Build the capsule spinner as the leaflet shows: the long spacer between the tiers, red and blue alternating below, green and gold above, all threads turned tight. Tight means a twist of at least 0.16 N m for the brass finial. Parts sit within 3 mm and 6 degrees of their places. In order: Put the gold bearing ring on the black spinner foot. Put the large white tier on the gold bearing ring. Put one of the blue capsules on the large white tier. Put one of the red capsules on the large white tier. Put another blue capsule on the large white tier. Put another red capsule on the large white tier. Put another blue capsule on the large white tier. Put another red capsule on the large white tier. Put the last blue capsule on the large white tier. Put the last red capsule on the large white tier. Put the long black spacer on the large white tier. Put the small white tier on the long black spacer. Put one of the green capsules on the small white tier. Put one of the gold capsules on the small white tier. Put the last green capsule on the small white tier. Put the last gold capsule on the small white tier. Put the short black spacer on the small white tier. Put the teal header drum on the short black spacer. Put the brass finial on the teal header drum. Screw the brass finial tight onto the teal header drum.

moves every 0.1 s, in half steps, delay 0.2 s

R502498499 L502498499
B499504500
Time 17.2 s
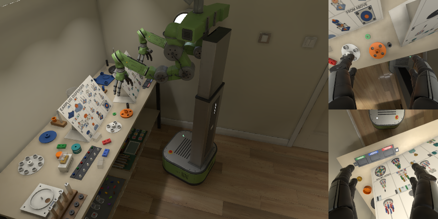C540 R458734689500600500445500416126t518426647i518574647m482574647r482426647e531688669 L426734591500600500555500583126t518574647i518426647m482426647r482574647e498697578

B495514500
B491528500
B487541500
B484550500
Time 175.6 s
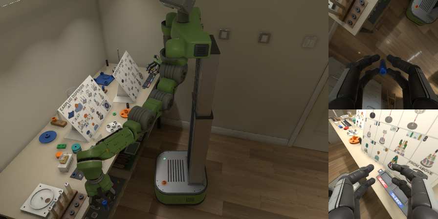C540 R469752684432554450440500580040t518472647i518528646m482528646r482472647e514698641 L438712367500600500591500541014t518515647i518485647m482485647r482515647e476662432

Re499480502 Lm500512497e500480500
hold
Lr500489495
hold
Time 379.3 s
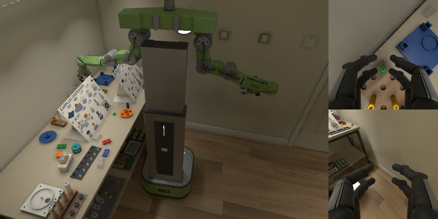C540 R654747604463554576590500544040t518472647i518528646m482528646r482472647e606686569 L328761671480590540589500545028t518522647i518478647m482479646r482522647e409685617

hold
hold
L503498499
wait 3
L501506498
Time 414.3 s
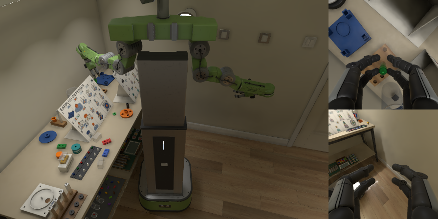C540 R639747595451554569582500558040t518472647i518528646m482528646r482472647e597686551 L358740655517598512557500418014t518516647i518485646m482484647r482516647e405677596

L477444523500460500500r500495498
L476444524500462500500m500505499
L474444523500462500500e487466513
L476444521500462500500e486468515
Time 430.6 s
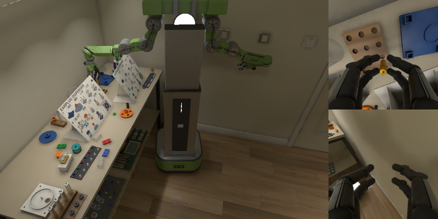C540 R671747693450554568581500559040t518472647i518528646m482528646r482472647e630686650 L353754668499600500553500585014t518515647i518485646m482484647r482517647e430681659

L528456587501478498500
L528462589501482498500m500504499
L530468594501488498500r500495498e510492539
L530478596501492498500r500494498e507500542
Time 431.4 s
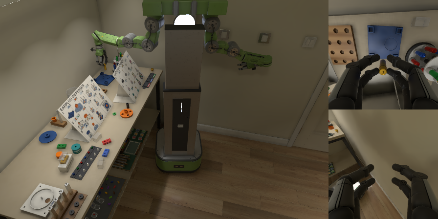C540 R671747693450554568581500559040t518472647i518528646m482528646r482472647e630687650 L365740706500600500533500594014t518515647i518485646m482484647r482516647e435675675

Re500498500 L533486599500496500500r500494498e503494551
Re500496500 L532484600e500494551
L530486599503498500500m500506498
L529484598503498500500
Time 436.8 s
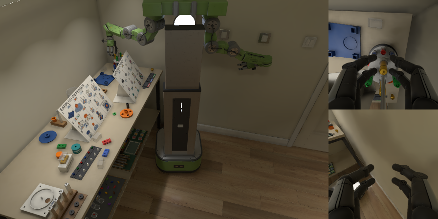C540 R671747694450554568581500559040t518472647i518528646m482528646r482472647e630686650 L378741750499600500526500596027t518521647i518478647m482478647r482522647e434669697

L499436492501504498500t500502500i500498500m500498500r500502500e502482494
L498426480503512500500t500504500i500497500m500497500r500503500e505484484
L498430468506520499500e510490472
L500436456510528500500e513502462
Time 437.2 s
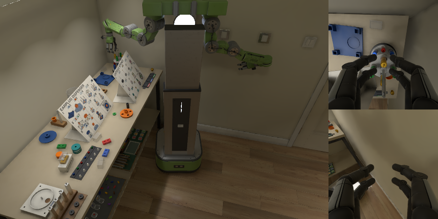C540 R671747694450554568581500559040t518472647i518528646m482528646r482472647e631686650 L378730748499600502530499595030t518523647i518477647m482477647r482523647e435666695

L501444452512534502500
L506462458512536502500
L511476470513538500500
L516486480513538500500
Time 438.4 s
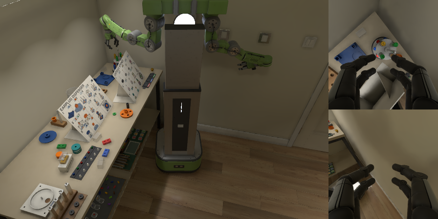C540 R671747694450554568581500559040t518472647i518528646m482528646r482472647e631685650 L386714733506596527587482545034t518525647i518475647m482475647r482525647e445673676

L518490481512536502500
L514492486510528500500
L509496489506520499500
L503498493503510500500
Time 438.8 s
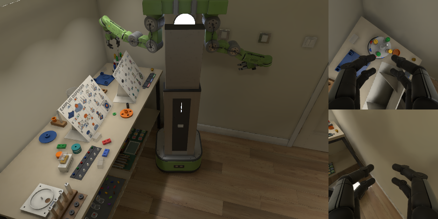C540 R671747693450554568581500559040t518472647i518528646m482528646r482472647e631685650 L390712730512593533596480521034t518525647i518475647m482475647r482525647e447674672

hold
hold
hold
hold
hold
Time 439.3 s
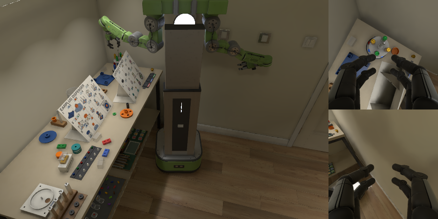C540 R671747694450554568581500559040t518472647i518528646m482528646r482472647e631685650 L391712730513593534597480516034t518525647i518475647m482475647r482525647e447674672

B494499506
B485497516
B473494528
L500494487 B462492539
B452490548
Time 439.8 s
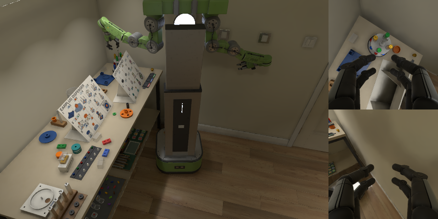C540 R669747695448554566578500562040t518472647i518528646m482528646r482472647e631685648 L387712720512593534596480520034t518525647i518475647m482475647r482525647e446674663

B445488557
B440486562
B436484567
B435484568
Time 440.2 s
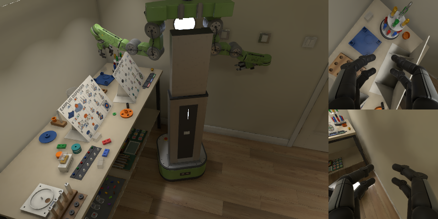C540 R663746692438554557568500574040t518472647i518528646m482528646r482472647e632685641 L380712672507593536592480535034t518525647i518475647m482475647r482525647e447674627

B436484568
B438485564
B442486560
B449488553
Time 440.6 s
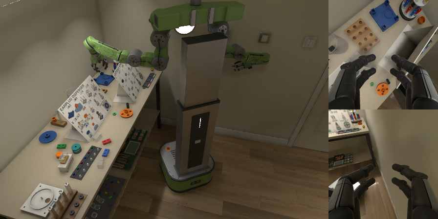C540 R655747689428554544552500585040t518472647i518528646m482528646r482472647e635685634 L382712616500593537583480552034t518525647i518475647m482475647r482525647e456674584

B458491545
B467493534
B478496523
B489498511
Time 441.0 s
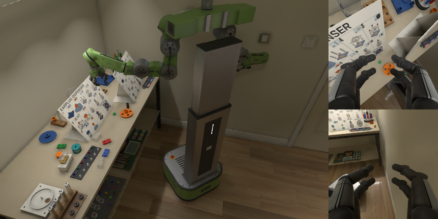C540 R651747686423553534540500592040t518472647i518528646m482528646r482472647e638685629 L391711577494593537576480562034t518525647i518475647m482475647r482525647e467674556

hold
hold
hold
hold
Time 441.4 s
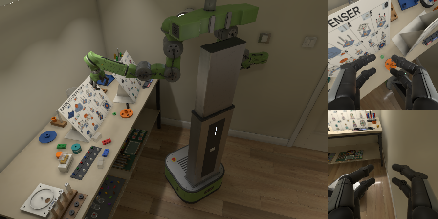C540 R650747686422554532538500592040t518472647i518528646m482528646r482472647e638685628 L391712572494593536574480564034t518525647i518475647m482475647r482525647e469674552

hold
hold
hold
hold
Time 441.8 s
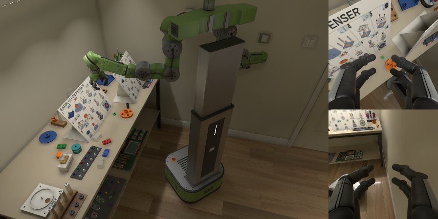C540 R650747686422554533538500592040t518472647i518528646m482528646r482472647e638685628 L391711572494593536574480564034t518525647i518475647m482475647r482525647e469674552

hold
L506512506503506501500
L517524513503514503500
L532542523506524506500
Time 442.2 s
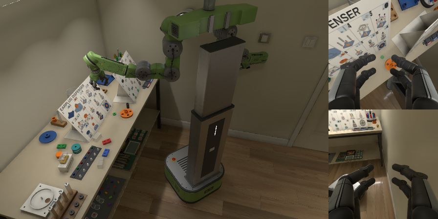C540 R650747687422554533539500592040t518472647i518528646m482528646r482472647e638685628 L392712573494593537575480563034t518525647i518475647m482475647r482525647e469675552

L539554531509532507500
L545562535512538509500
L543564536512538509500
L543566536512538509500
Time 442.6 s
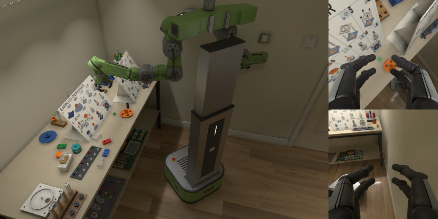C540 R650747686422554533539500592040t518472647i518528646m482528646r482472647e638685628 L399723579498591542588481544034t518525647i518475647m482475647r482525647e475682553

L543566538510538509500
L545564535510538509500
L545564535512538509500
L545564535512538509500
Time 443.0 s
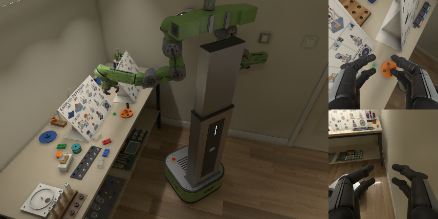C540 R650747686422554533539500592040t518472647i518528646m482528646r482472647e638685628 L408736587504587548597485518034t518525647i518475647m482475647r482525647e482690554

L544564533512536509500
L544564533512536509500
L544566533512538509500
L542564534510538509500
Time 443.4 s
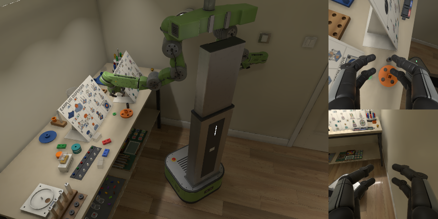C540 R650747686422554533539500592040t518472647i518528646m482528646r482472647e638685628 L418750595513584553599491490034t518525647i518475647m482475647r482525647e486697555

L539562533510536509500
Re500498500 L532548524509528507500e508526505
L523532515506518504500
L511518507503508503500
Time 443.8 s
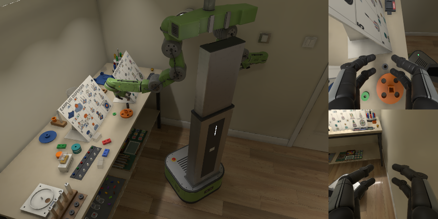C540 R650747687422554533539500592040t518472647i518528646m482528646r482472647e638685628 L426762602522581554594498465034t518525647i518475647m482475647r482525647e488702557

L505508502
L502502499500500500500
hold
hold
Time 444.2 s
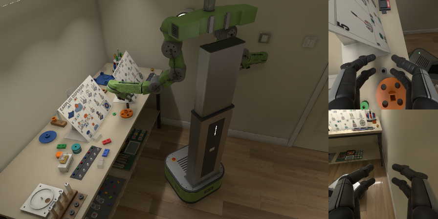C540 R650747686422554533539500592040t518472647i518528646m482528646r482472647e638685628 L428764603523581554592500462034t518525647i518475647m482475647r482525647e489703557

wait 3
L499500498
hold
hold
L499506498
L501514497500502500500
L501526496
L501532496
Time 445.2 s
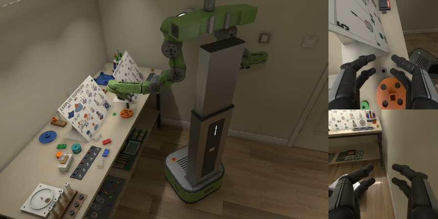C540 R650747686422554533539500592040t518472647i518528646m482528646r482472647e638685628 L427765603523581554592500461034t518525647i518475647m482475647r482525647e488704557

L499532498
L501530497
L499520498
L499512498
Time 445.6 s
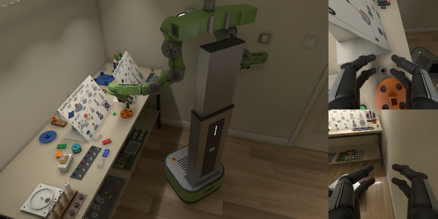C540 R650747686422554533538500592040t518472647i518528646m482528646r482472647e638685628 L428772603523581554592500461034t518525647i518475647m482475647r482525647e487705557

hold
hold
hold
Lt500496500i500503500m500503500r500497500
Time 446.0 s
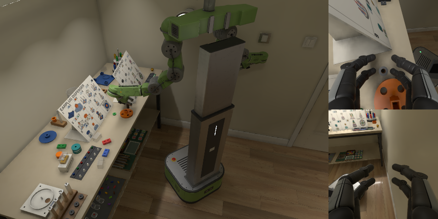C540 R650747686422554533539500592040t518472647i518528646m482528646r482472647e638685628 L428774603523581554592500461034t518525647i518475647m482475647r482525647e487706557

Lt500494500i500505500m500505500r500495500
Lt500494500m500505500r500495500
Lt500494500i500505500m500505500r500495500
Li500505500m500505500r500495500
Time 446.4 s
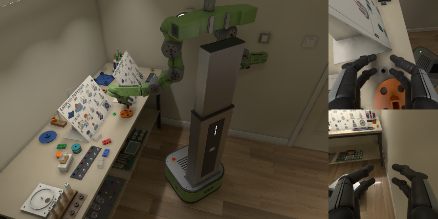C540 R650747686422554533539500592040t518472647i518528646m482528646r482472647e638685628 L428774603523581554592500461025t518520647i518479647m482479647r482521647e487706557

Lt500496499i500504499m500504499r500496499
Lt500490496i500513495m500514495r500486495
Lt500499500i500502500m500503500r500497500
hold
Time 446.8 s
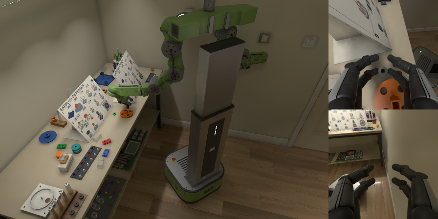C540 R650747686422554533539500592040t518472647i518528646m482528646r482472647e638685628 L428774603523581554592500461013t518514646i518485645m482483646r482517646e487706557

Lt500505502
hold
Lm500504499r500496499
hold
hold
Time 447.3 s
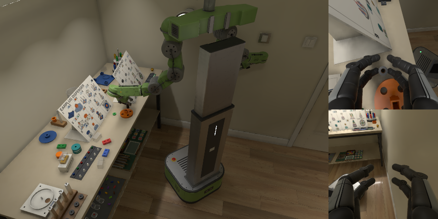C540 R650747686422554533539500592040t518472647i518528646m482528646r482472647e638685628 L428774603523581554592500461015t518516647i518485646m482483647r482518647e487705557

L501494497m500504499r500495499
L501486497m500505499
L495470498502496499500r500495498
L486452497502490499500m500506498r500495498
L468430494500480500500
L455416493500472500500r500495498
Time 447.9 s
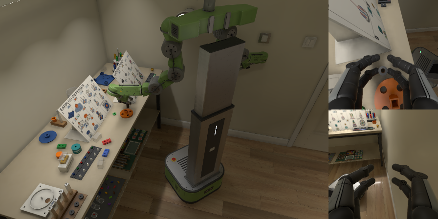C540 R650747687422554533539500592040t518472647i518528646m482528646r482472647e638685628 L427770603522581555593500463015t518516647i518485646m482482648r482517647e488704557

L443408491500466500500m500506498r500494498
L442408491502464499500
L440406492502464499500
L440408492500464500500m500507497r500493497
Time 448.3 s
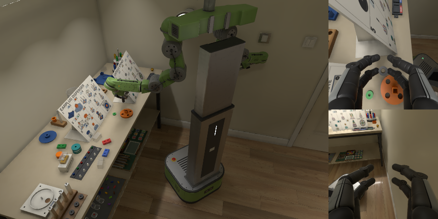C540 R650747686422554533539500592040t518472647i518528646m482528646r482472647e638685628 L417752601510581558598500483015t518516647i518485646m482483647r482517647e487699556

L439408490500464500500
L440406492500464500500
L440406492500464500500r500493498
L440406492500464500500r500492498
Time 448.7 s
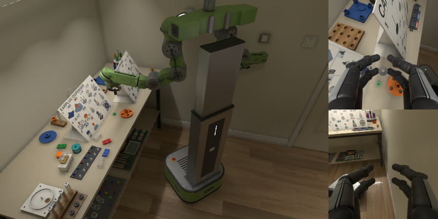C540 R650747686422554533539500592040t518472647i518528646m482528646r482472647e638685628 L404733600495581559600500509015t518516647i518485646m482483647r482517647e482693556

L441406489500462500500m500508497
L441406489500464500500
L441408489500464500500
L443412491501466502500r500491497
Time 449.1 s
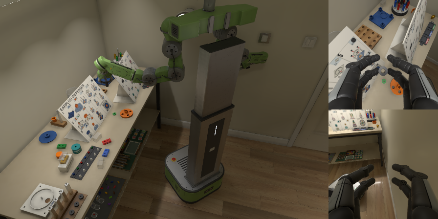C540 R650747686422554533538500592040t518472647i518528646m482528646r482472647e638685628 L391714598480581555594500535015t518516647i518485646m482483647r482517647e476685557

L457430492501472502500
L470450494501480502500m500508498
L486474497r500490497
L497488497500496500500m500509498
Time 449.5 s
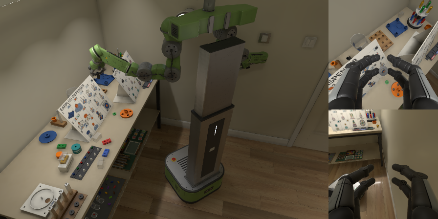C540 R650747686422554533538500592040t518472647i518528646m482528646r482472647e638685628 L380698597469581550584499554015t518516647i518485646m482483646r482517647e470677558

Lm500509497
hold
Lm500510497
L499500498r500490497 B501500499
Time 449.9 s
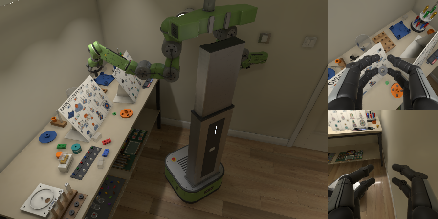C540 R650747686422554533539500592040t518472647i518528646m482528646r482472647e638685628 L379695597467581549582499557015t518516647i518485646m482483647r482516647e469677558

B506499493
Lm500510496 B516497480
Lm500511496r500490496 B527495465
B538493452
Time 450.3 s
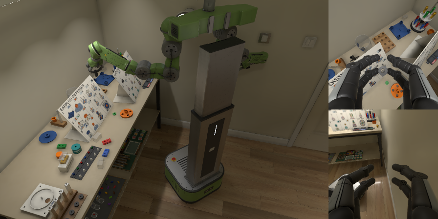C540 R651746686423554534540500592040t518472647i518528646m482528646r482472647e639685629 L379695600468581549583499556015t518516647i518485646m482483647r482516647e468677563

B546491442
Lm500511496r500489496 B552490435
B555489431
B556489431
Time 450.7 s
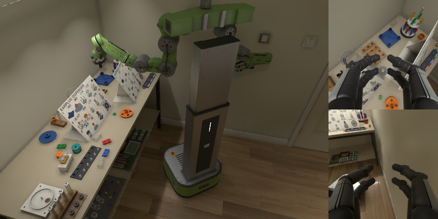C540 R663747688428554544552500585040t518472647i518528646m482528646r482472647e643685634 L381696642475581554590499543015t518516647i518485646m482483647r482517647e464677595

B552489434
B546491441
Lm500512495 B539492450
B529495463
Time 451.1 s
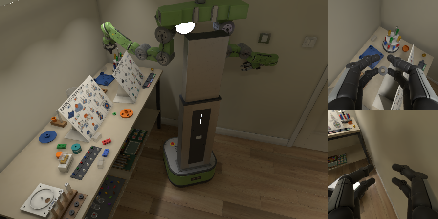C540 R680747690438554557568500573040t518472647i518528646m482528646r482472647e649685639 L394696699486581557597500525015t518516647i518485646m482483647r482516647e466677635

Lr500488496 B518497477
hold
hold
hold
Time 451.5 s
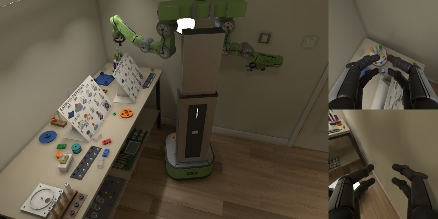C540 R688747689444554563575500567040t518472647i518528646m482528646r482472647e652685640 L405696725491581558599500516015t518516647i518485646m482484647r482517647e470677650

Lr500488495
hold
Lm500512495r500487495
hold
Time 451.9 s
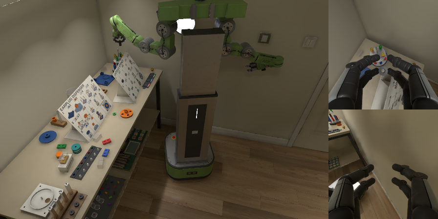C540 R688746687444554563575500567040t518472647i518528646m482528646r482472647e652685640 L404695723491581558599499516015t518516647i518485646m482484647r482517647e469677650

hold
Lm500513495
Lm500513496
hold
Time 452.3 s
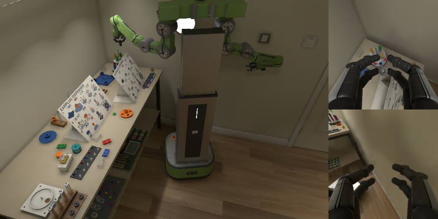C540 R688747688444554563575500567040t518472647i518528646m482528646r482472647e652685640 L405696724491581558599500516015t518516647i518485646m482484646r482516647e469677650

hold
Lr500487495
Lm500514495
hold
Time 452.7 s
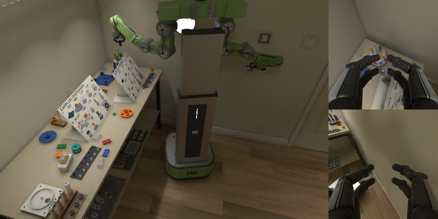C540 R688747688444554563575500567040t518472647i518528646m482528646r482472647e652685640 L404696724491581558599500516015t518516647i518485646m482483647r482516647e469677650

Lr500486495
hold
L496504504500496500500
L489512517500492500500
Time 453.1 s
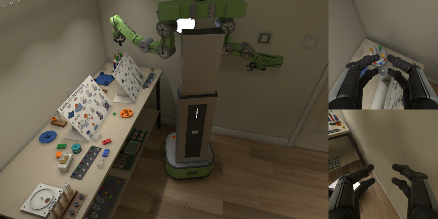C540 R688747688444554563575500567040t518472647i518528646m482528646r482472647e652685640 L404696724491581558599500516015t518516647i518485646m482484647r482516647e469677650

L479526536500484500500
L469538554500476500500m500515495
L464544562501472501500
L462546564501472501500
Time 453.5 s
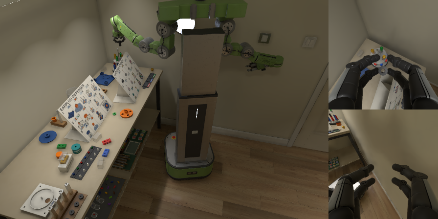C540 R688747688444554563575500567040t518472647i518528646m482528646r482472647e652685640 L401699729487581557597499524015t518516647i518485646m482484647r482516647e468678654

L468538553500474503500
L478526537500480503500m500515494r500485495
L487514518
L496504507501496501500
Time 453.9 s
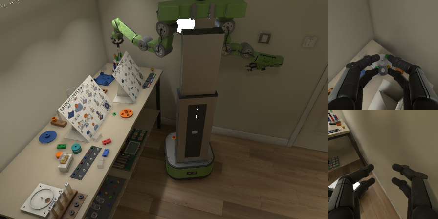C540 R688747688444554563575500567040t518472647i518528646m482528646r482472647e652685640 L394708742477581553591500541015t518516647i518485646m482484647r482516647e465678661

L500500500
hold
hold
L496504507
